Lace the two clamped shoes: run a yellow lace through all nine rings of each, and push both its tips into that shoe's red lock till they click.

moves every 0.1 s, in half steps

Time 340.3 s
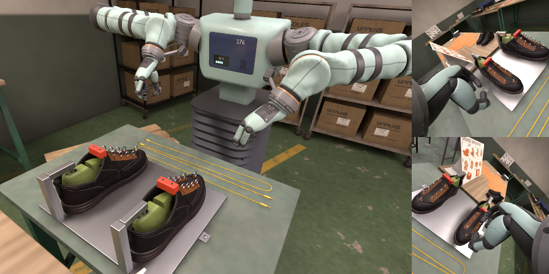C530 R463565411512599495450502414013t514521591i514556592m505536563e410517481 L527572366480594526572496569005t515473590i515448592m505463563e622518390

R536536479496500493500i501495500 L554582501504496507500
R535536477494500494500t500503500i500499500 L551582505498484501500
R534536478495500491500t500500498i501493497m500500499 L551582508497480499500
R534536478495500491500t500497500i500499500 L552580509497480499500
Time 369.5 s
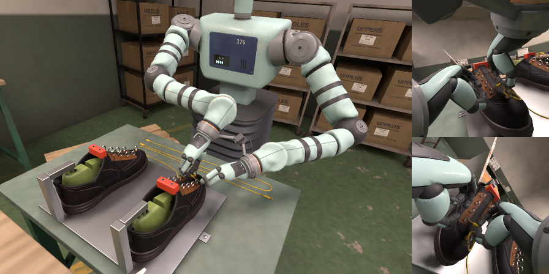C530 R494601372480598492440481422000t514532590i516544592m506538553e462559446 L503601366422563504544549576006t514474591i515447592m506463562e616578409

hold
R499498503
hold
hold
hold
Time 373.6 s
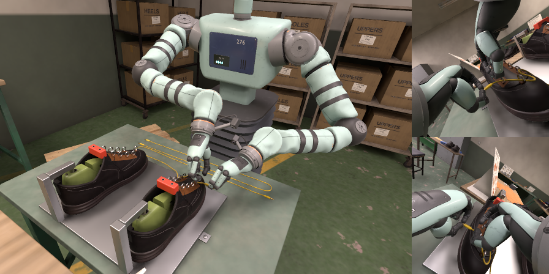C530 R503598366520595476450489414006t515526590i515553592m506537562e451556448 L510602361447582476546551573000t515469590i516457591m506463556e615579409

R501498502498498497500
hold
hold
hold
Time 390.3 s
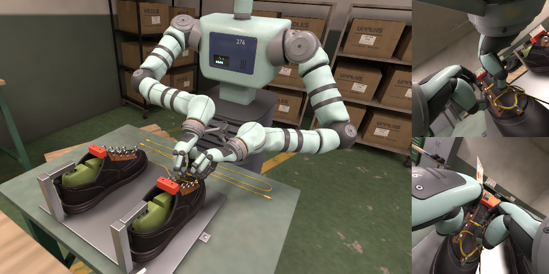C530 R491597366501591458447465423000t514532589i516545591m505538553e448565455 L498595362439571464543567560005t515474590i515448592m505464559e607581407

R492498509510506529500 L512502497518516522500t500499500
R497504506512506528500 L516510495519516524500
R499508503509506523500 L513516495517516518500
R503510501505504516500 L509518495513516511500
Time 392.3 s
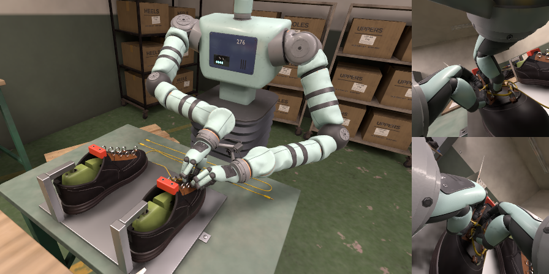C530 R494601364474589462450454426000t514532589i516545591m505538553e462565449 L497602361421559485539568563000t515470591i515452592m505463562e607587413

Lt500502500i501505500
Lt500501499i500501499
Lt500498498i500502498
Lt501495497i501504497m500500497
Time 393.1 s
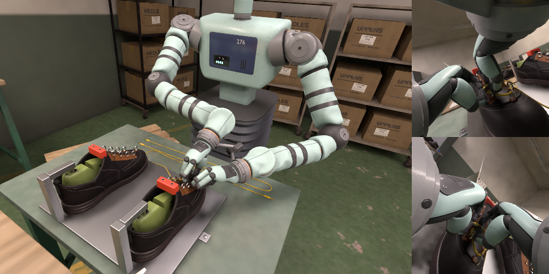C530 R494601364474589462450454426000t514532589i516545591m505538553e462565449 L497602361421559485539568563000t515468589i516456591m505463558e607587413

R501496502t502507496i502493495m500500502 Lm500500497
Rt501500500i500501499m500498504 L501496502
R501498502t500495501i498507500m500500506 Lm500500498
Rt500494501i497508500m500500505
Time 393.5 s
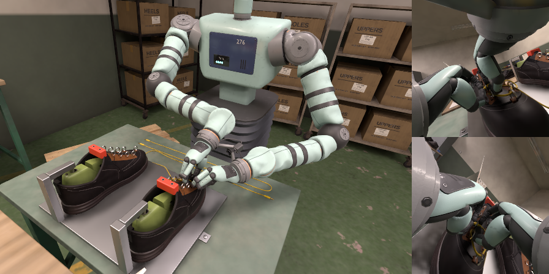C530 R494602364474589462450455426001t514530590i516549591m505537558e463565449 L497602361421559485539568563000t515468590i516457591m506463555e607587413

R501496502t500494501i498506501m500500505 Lm500500498
R500494504i499502501 L500498500
R502480508500498496500t501497501 L507498496500498496500
R504468511499496491500i500499500 L517498493497498490500m500499499
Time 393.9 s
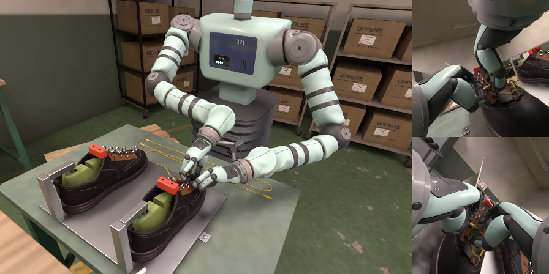C530 R495599364477590462450456426007t515525591i515553592m505536562e462565449 L499602360422561484540567563000t515468590i516457591m506463554e608586413

R508470507497492483500 L520496491494496485500
R512480500498488476500t500501500 L520494491491494480500
R511490496497486471500e470486501 L519488493486492476500
R514496492498486469500t500502499 L519486493482488473500e517456465
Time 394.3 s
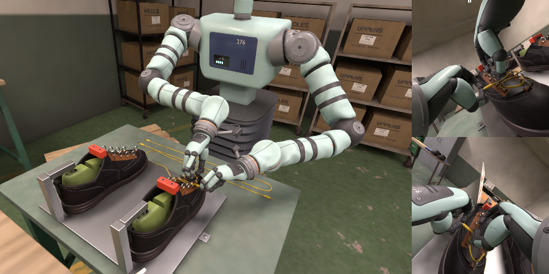C530 R498596364498591459449464422006t515525591i515552592m505536562e456563450 L504601357434571475547565559000t515468590i516457591m506462553e613579407

R515496489497486471500 L520486495483488475500e512460470
R513496490498488476500t500501500 L519488496487490478500
R507496496498492485500 L511492498492494486500
R501498502 L503494501497498495500
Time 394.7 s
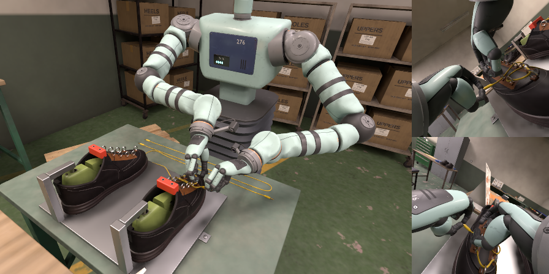C530 R501596362514590459450470419005t515526591i515552592m505536562e452562451 L507600356446576465552564557000t515468590i516457591m506462553e615572402

hold
hold
hold
R508510498
R517522493
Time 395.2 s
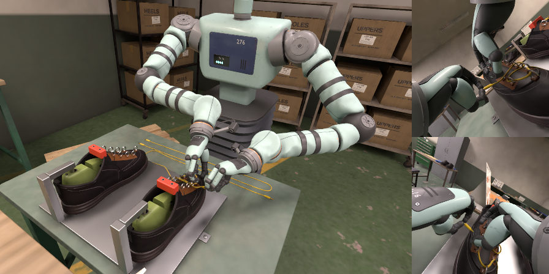C530 R502597361514590459450470419005t515527591i515552592m505536562e453562451 L507600356446576465552564557000t515468590i516457591m506462553e615572402

R516520491 L499498503
R508514493
R503506498
Rt500502500i501496500
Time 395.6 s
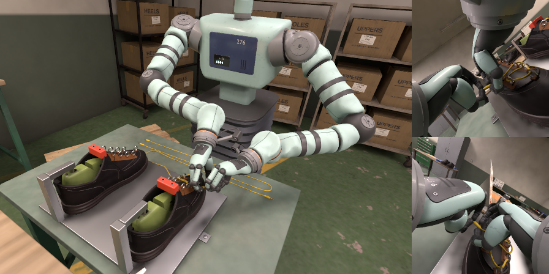C530 R504601359514590459450470419005t515527591i515552592m505536562e457563450 L507600356446576465552564557000t515468590i516457591m506462553e615572402

Rt500504500i501494500
R501496502
Rt499503500i500494500
Rt499503500i500494499
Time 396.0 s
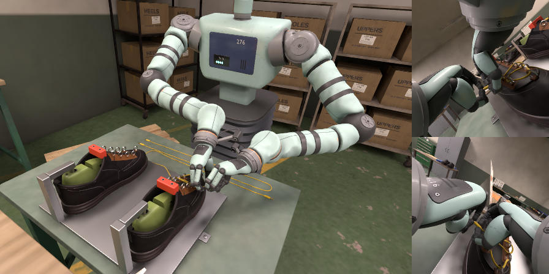C530 R504601359514590459450470419000t515530591i516547592m505536562e457563450 L507600356446576465552564557000t515468590i516457591m506462553e615572402

Rt500499499i500499499 L499496503
Rt501504497i501495496m500500499
Rt501508495i502491494m500500498
Rt501511494i502489493m500500497
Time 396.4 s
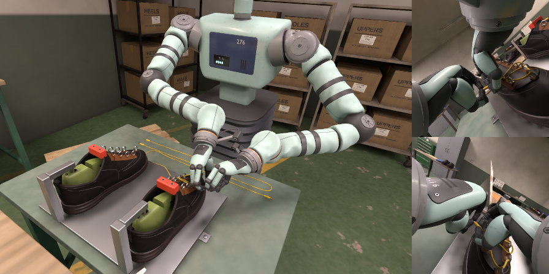C530 R504601359514590459450470419000t515531590i516545591m505536561e457563450 L507600356446576465552564557000t515468590i516457591m506462553e615572402

Rt501511494i502488493m500500497 Lt501495498i501504498
Rm500500497 Lt500498499i500501499
R501496502m500500497 L500496500t500501500i500499500
Rt501511494 Lt500501500i500499500
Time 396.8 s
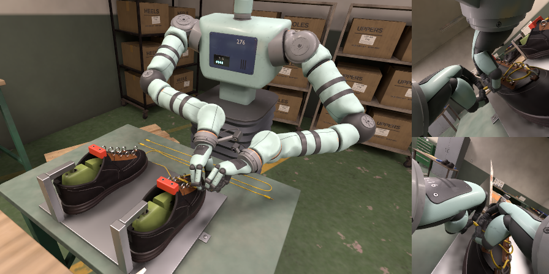C530 R504601359514590459450470419000t515532590i517544591m505536557e457563450 L507600356446576465552564557000t514468590i516457591m506462553e615572402

R500494504m500500497 Lt500502500i500498500
R492478507501500497500 L499496503t500502500i499497500
R481464511499500494500 L499494503t500505500i499493500m500500501
R455460519498500492500i502488492m500501499e447490517 L496484505499498498500m500501505
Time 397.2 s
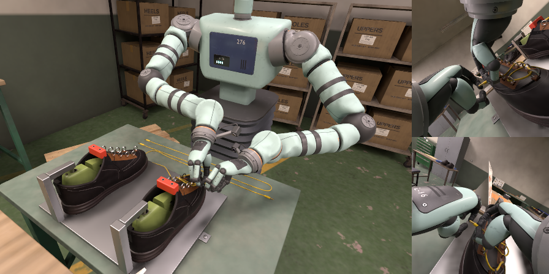C530 R503599359515590459449471419000t515532590i517544592m505536554e454563451 L507600356446576465552564557001t514471590i516454591m506462553e615572402

R433468528498500489500e428490528 L494474506498496497500t500501500i499495500m500502506
R420480533500500488500e422494541 L492468507498494497500m500501506
R413494537500500488500e422498550 L490466506498494497500m500500505
R413506537499500487500e427500557 L482468508497492495500
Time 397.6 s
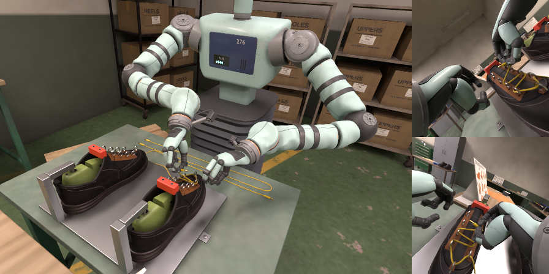C530 R488593365522588458447475419000t514532590i516544592m505537553e438562459 L506594356449577462551563558005t514473590i515448591m506464560e614570400

R414518536499500487500e435502559 L475474512497492495500
R420530533498498489500e446504559 L465482516497492495500
R428538531499498491500e459506554 L460492519497490495500
R445532525500500493500e472504539 L457496518497490495500
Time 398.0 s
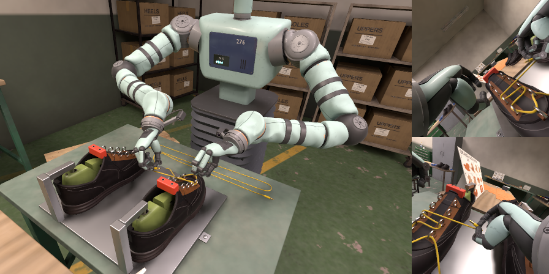C530 R469600373531585458446479419000t514532590i516544592m505537553e425563472 L499590359455578457550562560005t514473590i515447591m506464562e605573398

R469520514499500494500 L457498518497492495500
R506506494 L463502517497492495500
R538496478 L471506514498492497500
R558490469 L483510510499494498500
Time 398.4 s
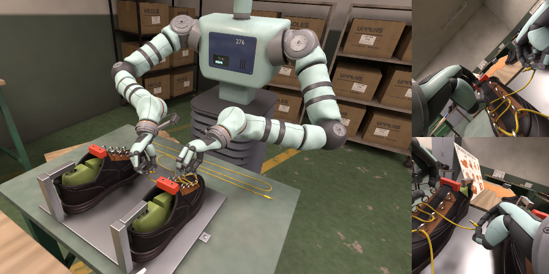C530 R468603372534584457445480419000t514532590i516544592m505537553e426564473 L491592362461579452548562562005t514473590i515447591m506464562e594579399

R563488468e544502452 L491512508499496498500
R550488475
R530488485 L499500503
R515490494500500500500
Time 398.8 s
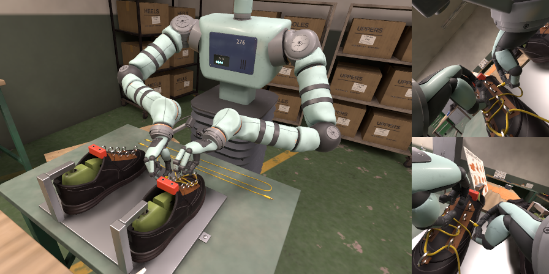C530 R479601366534584457445481419000t514532590i516544592m505537553e433565465 L489594363462579452548561563005t514473590i515447591m506464562e592580400

hold
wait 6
L501498502
hold
L501496502
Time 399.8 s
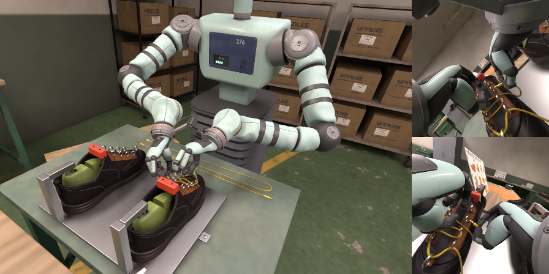C530 R480601366534584457445481419000t514532590i516544592m505537553e434565464 L489594363462579452548561563005t514473590i515447591m506464562e592580400

hold
hold
R502498499502502503500 L498502501498500501500
R505498497504504507500 L496506500
R513494495 L495508499498498504500
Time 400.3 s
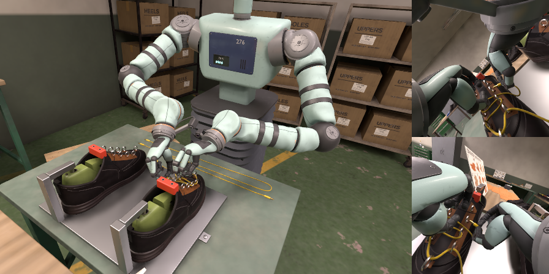C530 R480601365531586458445480419000t514532590i516544592m505537553e435564463 L489595362462579451547562563005t514473590i515447591m506464562e592581401

R518490494 L495508499499498505500
R518488494 L496506498
R515490494 L496504498
R510492497 L497502499498500501500
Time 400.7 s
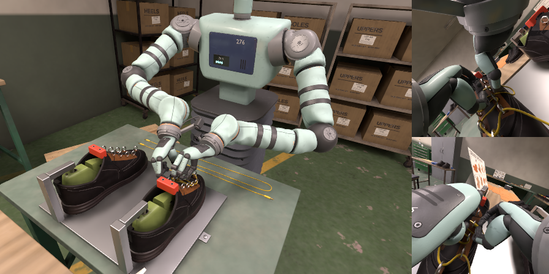C530 R483600364530586459444481419000t514532590i516544592m505537553e438564461 L488597361461577450545563563005t514473590i515447591m506464562e591582402

L497502499t500498500i500502500
Lt500496500i500504500e496494493
R501498502 L500498500
Lt500497500i500504500
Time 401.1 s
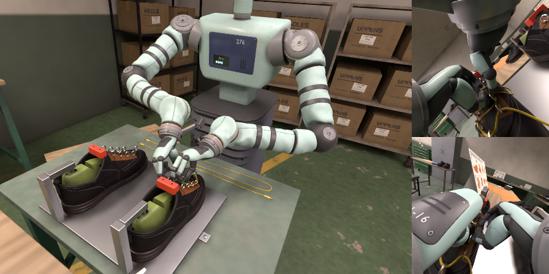C530 R484599363530586458444480419000t514532590i516544592m505537553e438564460 L487598361460577450545564562001t514470590i515450591m506464562e590581401

Lt500497500i500504500
Li500504500
Lt500497500i500504500
Lt500497500i500501500
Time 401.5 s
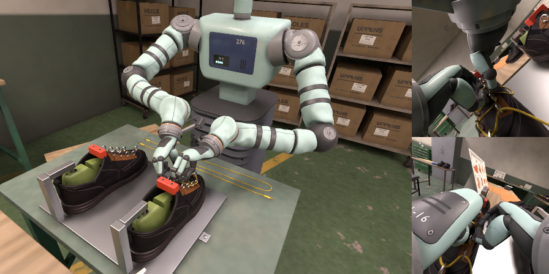C530 R484599363530586458444480419000t514532590i516544592m505537553e438564460 L487597361460577450545564562000t514468590i516454592m506464562e590581401

Lt500499499i500502499
Lt501496497i501505497m500500498
Lt501493496i501507496m500500497
Rt501509495i502491494m500501499
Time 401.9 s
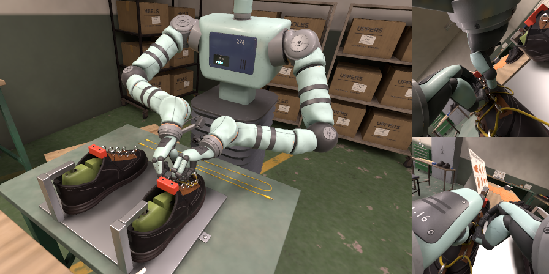C530 R484599363530586458444480419000t514532590i516544592m505537553e438564460 L487598361460577450545564562000t515467590i516455591m506464561e590581401

Rt500503498i500497498m500500499 Li501506497m500500497
R503496501t500499500i500501500m500499500 L501496502
Rt500499500m500499501 Lm500500497
Rt500498500i500502500m500500501
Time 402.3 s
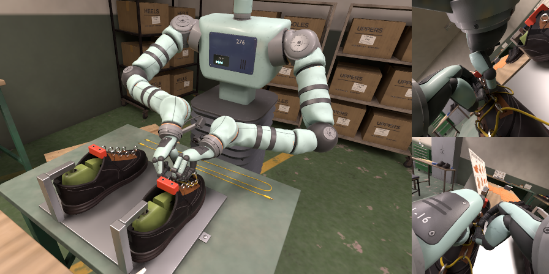C530 R484599363530586459444481419000t514530590i516545592m505537553e439564460 L487598361460577450545564562000t514467590i516456591m506463557e590581401

Rt500498500i499502500
R499496503t500494501i499507500m500500501 L503496501m500500498
R496484509496500500500i499508500m500500504 L509490499493496495500
R494474513493500500500t501497500m500500505 L517484497484494493500
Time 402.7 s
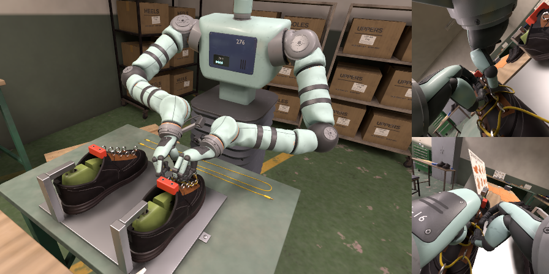C530 R484598364530585457445479419006t514525591i515551592m505537555e438564461 L488597360462576448545565561000t514467590i516456591m506463555e591581401

R499472510486500499500t501501500i500502500m500500505e488502512 L525482495481498499500m500499498
R508476507478500499500i500499500m500500505e497510511 L527484491482506506500
R517482502475500501500i500499500e509522511 L528484488482512508500
R522488499472502500500e518530511 L528486488484514509500
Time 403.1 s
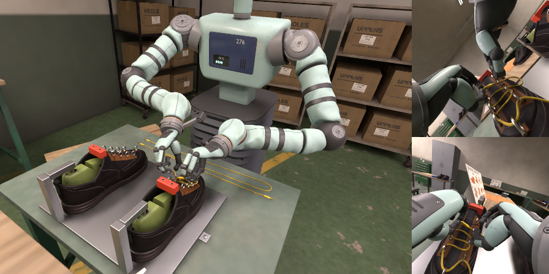C530 R485593364530578446444468423006t515526591i515553592m505537561e437567464 L494593358458568439545573550000t514467590i516456591m506462553e598579401

R524492498472502500500 L517492493490508506500
R520494498477500500500 L504496500497502502500
R512496500486500499500 L499496503
hold
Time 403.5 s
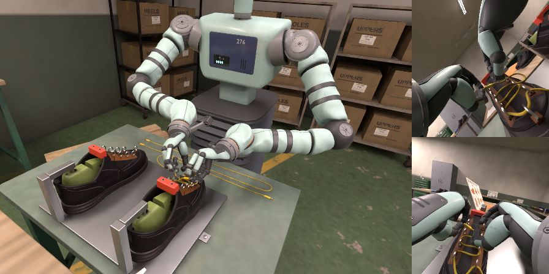C530 R489592363530568434444456430006t515526591i515553592m505537562e441572465 L496593357454564438545577546000t514467590i516456591m506462553e601578401

R499498503
hold
hold
R509502492501500502500
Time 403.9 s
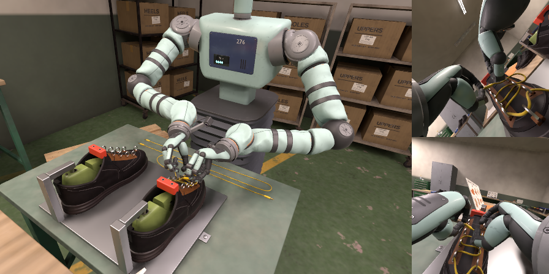C530 R489592363530568433444456430006t515526591i515553592m505537562e441572466 L496593357454564438545577546000t514467590i516456591m506462553e601578401

R518508483
R514510485501502502500
R510508490
hold
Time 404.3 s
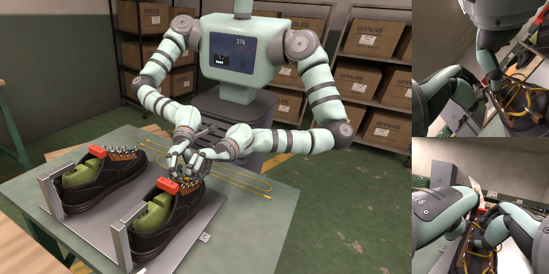C530 R493595359529569434444456430006t515526591i515553592m505537562e446573463 L496593356454564438545577546000t514467590i516456591m506462553e601578401

R501498502t500501500i500497500
Rt500503500i501495500
R501496502i501495500
Rt500504500i501495500
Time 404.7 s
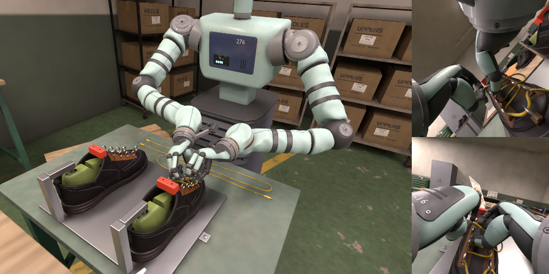C530 R493595359529569434444456430001t515529591i516548592m505537562e446573462 L496593357454564438545577546000t514467590i516456591m506462553e601578401

Ri500495500
Rt500503500i500495500
Rt500500499i500498499
Rt500505496i501494496m500500499
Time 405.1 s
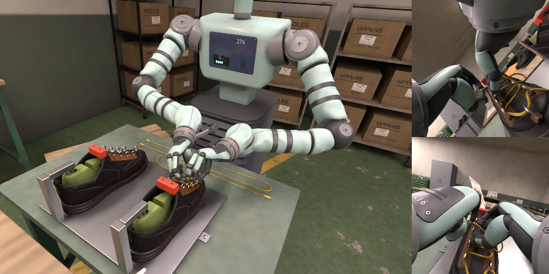C530 R493595359529569434444456430000t515530591i516545592m505537562e446573462 L496593357454564438545577546000t514467590i516456591m506462553e601578401

Rt501510494i502491493m500500497
Rt501511494i502490493
Rt501511494i502489493m500500497 Lt501496498i501503498
R501496502m500500497 L501496502t500499500i500501500
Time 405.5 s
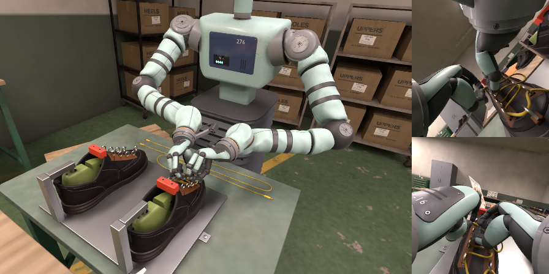C530 R493595359529569434444456430000t515532589i517544591m505537558e446573462 L496593357454564438545577546000t514467590i516456591m506462553e601578401

Lt500501500i500499500
Rm500500497 L500496500t500502500i500498500
R499496505503502505500 L498496501503502505500t500502500i500498500
R495494507509506516500 L495498503507506517500t500503500i499497500
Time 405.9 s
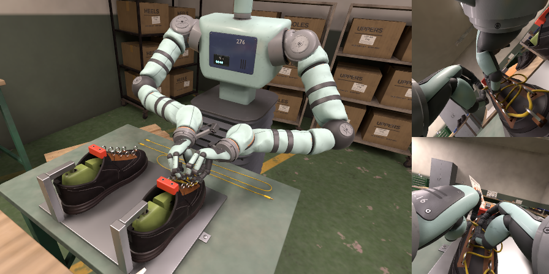C530 R492595359526571435444456430000t515532589i516544591m505537555e446573462 L496592356451563440543577547000t514470590i516454591m506462553e602578401

R493492508512508525500t502511494m500500498e506486483 L496496505513512522500t500505500i499494500m500501503
R492490509513510527500e510486481 L504492507517514520500t500506500m500500505
R492492509513512527500e515490482 L510488506516516519500t500503500m500500505
R491492508514512529500 L513488502516516519500t501500500m499500505
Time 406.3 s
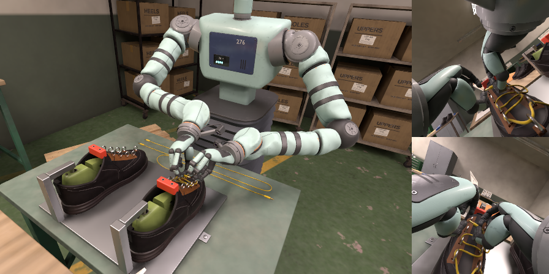C530 R490594361505581441448452429000t515532590i516544591m505537553e448570459 L496591358436561454536578551006t514475590i515449591m506463558e606578402

R491494508514512529500 L513494499517516518500t500498500i499499500m499500504
R493494508513512527500 L513498499516518519500t500499500i500499500m500500504
R495496507513512527500 L511502498514518520500m500500502
R498502504514512529500 L505510497513518518500
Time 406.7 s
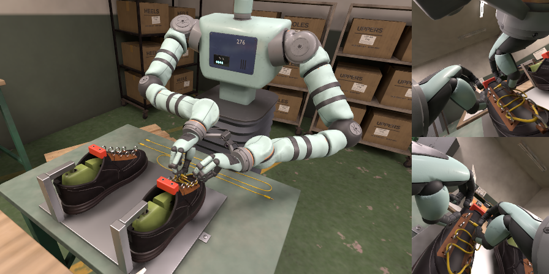C530 R488594362482585451452449428000t515532590i516544591m505537553e454570456 L499592357422555470533576556006t515474590i515448591m505463562e610579406

R501508502512510525500 L500518496511516515500
R503510501508508518500e528492484 L500522496509514508500
R503508501506504510500 L502518499506510503500m500500501
L501506502
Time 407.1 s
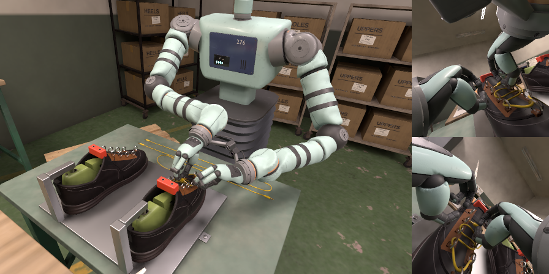C530 R488597362469585458455448427000t515532590i516544591m505537553e460569453 L499596356417552481534574558006t515474590i515448591m505463562e607588414

R499498503
L499496503
hold
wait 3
L498496504
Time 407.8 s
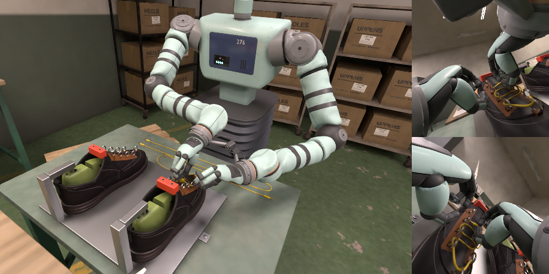C530 R488597362470585458455448427000t515532590i516544591m505537553e460569453 L499596356417552481534574558006t515474590i515447591m505463563e606588414

L498494504
L498494504
hold
hold
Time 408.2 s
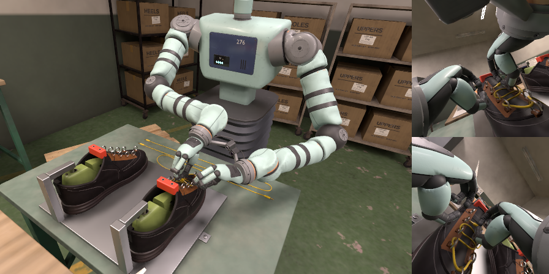C530 R488597362470585458455448427000t515532590i516544591m505537553e460569453 L499596356417552481534574558006t515474590i515447591m505463563e606588414

R503498501498504504500 L495498503498502501500
R505498497495504507500 L490500503497502502500
R509500495495502507500 L488502503497502502500
R512500493 L488504503497502502500e464528530
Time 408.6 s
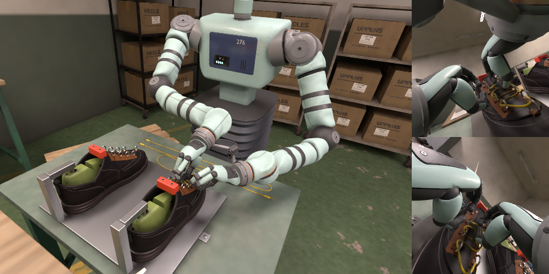C530 R489597361465583456456444429000t515532590i516544591m505537553e463569452 L496597356416551481533576556006t515474590i515447591m505463563e603591417

R512500493 L490502503e468522525
R510500494 L492500502e479512512
R508498498 L494500501e486506504
L494500501t500498500i500502500e489502502
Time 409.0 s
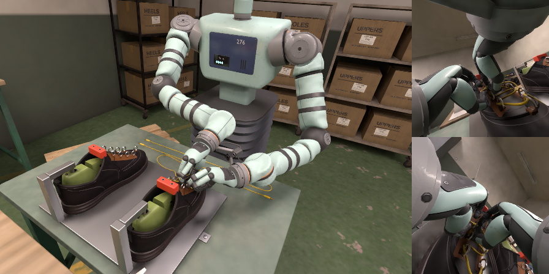C530 R492598359465583456456444430000t515532590i516544591m505537553e466568450 L495598356416550481533576555005t515474590i515448591m505463563e598595421

Lt500496500i500504500e491502501
L497496502t500496500i500505500
Lt500497500i500505500
L499496503t500498500i501505500
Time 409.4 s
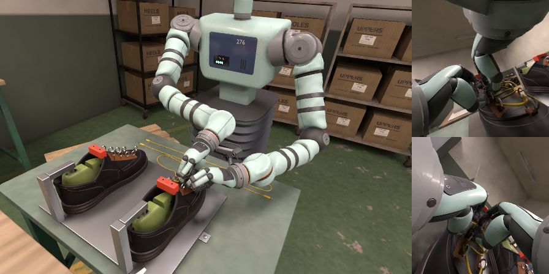C530 R491598359465583456456444430000t515532590i516544591m505537553e466568450 L494598356416550481533576555000t515470590i515452592m505463563e597595421

Lt500502500i501505500
Lt500501500i500501500
Lt500499499i500501499m500500499
Lt501495498i501503497m500500497
